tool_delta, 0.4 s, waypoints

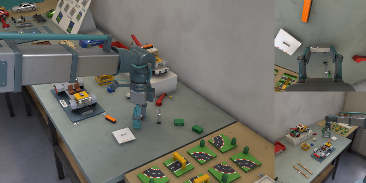R 17 606 796, 1 100 0, 29 0 96, 58. Base. Camera 620, 1 53 85, 100 -1 0

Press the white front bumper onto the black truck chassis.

R501500491500500500490 B500500500
